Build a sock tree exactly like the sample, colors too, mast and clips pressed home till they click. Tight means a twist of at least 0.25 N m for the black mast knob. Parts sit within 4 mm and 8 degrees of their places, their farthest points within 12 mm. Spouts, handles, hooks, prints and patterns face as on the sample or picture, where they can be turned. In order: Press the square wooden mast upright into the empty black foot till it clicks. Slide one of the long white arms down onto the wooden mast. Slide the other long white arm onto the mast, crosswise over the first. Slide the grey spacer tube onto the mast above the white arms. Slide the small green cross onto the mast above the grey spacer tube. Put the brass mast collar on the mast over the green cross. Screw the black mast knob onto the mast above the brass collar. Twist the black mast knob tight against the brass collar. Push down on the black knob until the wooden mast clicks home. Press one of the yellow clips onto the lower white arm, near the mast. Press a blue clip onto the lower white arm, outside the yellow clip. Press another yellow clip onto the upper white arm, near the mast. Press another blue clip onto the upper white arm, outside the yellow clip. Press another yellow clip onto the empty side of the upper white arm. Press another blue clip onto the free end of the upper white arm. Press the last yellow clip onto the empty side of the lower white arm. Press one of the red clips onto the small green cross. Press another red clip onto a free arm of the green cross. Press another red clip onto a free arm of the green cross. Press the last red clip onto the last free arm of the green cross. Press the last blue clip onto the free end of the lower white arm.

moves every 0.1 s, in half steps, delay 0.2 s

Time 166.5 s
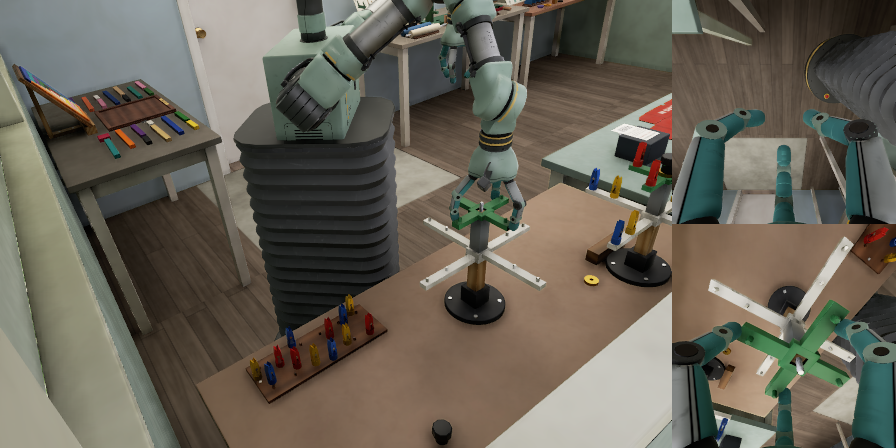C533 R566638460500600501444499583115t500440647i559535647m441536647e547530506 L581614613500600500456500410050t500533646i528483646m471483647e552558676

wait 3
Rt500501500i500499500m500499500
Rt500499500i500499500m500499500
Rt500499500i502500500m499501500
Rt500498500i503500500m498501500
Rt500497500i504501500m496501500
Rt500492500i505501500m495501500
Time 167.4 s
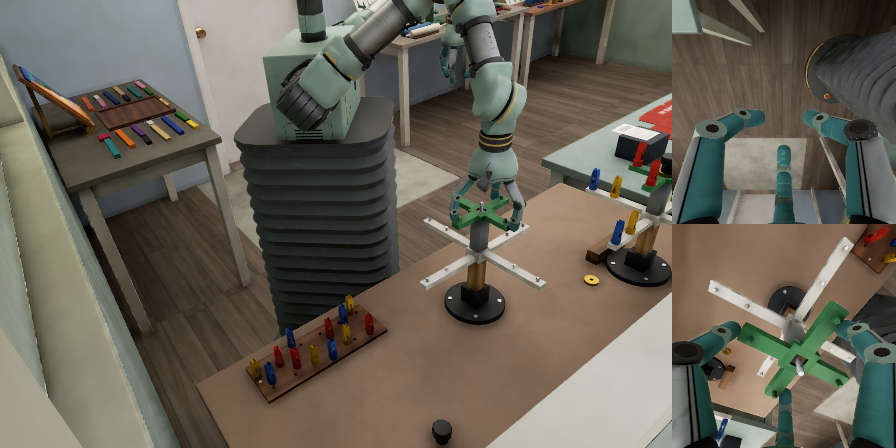C533 R566638460500600501445499583118t500438647i559537646m440537646e547530506 L581614613500600500456500410050t500533646i528483646m471483647e551558676

Rt500492500i505500500m495500500
Rt500493500i505499500
hold
hold
R498492498
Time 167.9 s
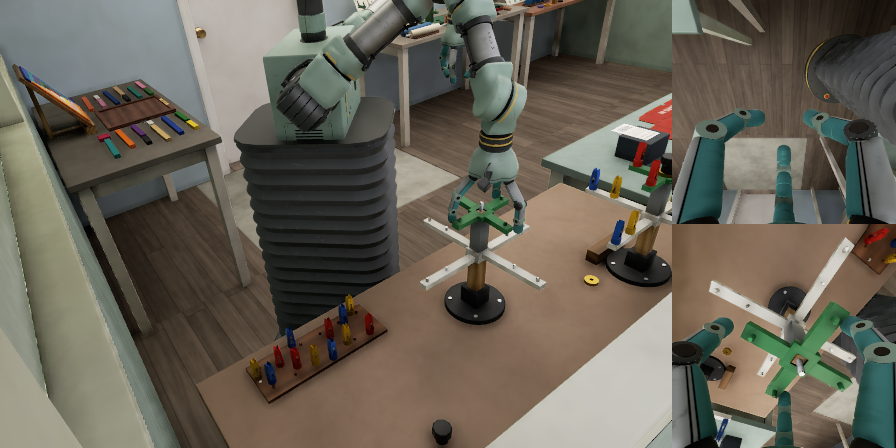C533 R566638460500600501444499583132t500429647i565539646m434539646e547530506 L581614613500600500456500410050t500533646i528483646m471483647e551558676

R498478498i500498500
R490460501i499499500
R479446506m501499500
R461434514i497500500m503498500e459454527
R446422522i497499500e438436523
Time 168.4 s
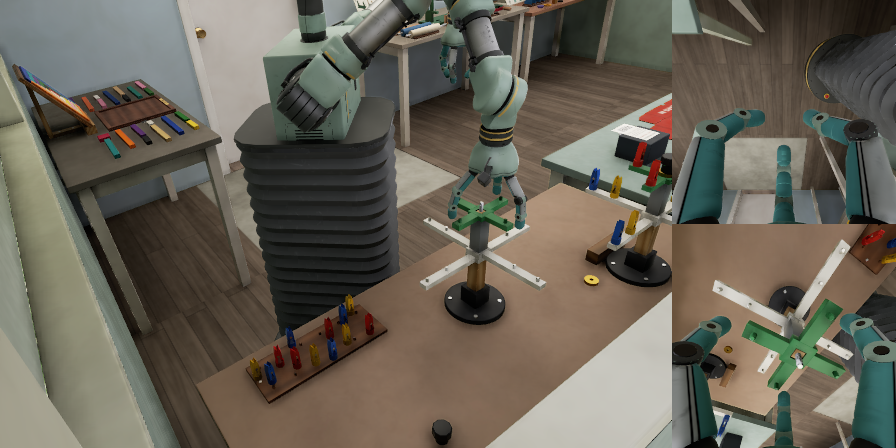C533 R565633460500600501444499583133t500428647i566537646m434538646e545527508 L581614612500600500456500410050t500533646i528483646m471483647e551558676

R439420527e424428521
R442426525498500500500e428438524
R452442520e444458522
R467458512e462472516
R479476506e477484507
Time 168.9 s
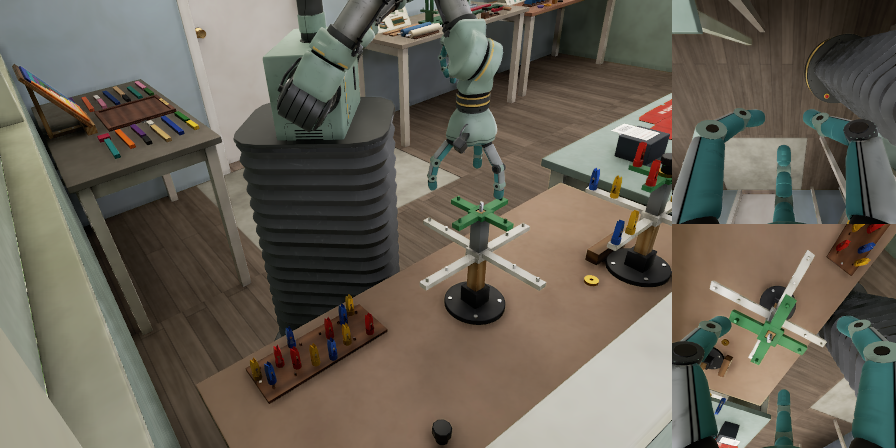C533 R555618465501600500444500583129t500428647i563536646m437536646e533515512 L581614613500600500456500410050t500533646i528483646m471483647e551558676

hold
hold
hold
hold
B500500499
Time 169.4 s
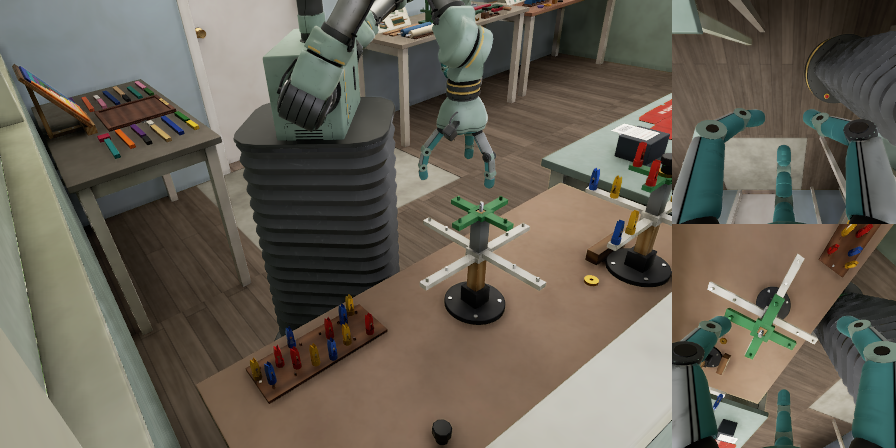C533 R552615466500600500444500583129t500428647i563536646m437536646e526511514 L581614613500600500456500410050t500533646i528483646m471483647e552558676

B502500492
B504501480
B507502464
B510502450
R500498498 B513502438
B514502430
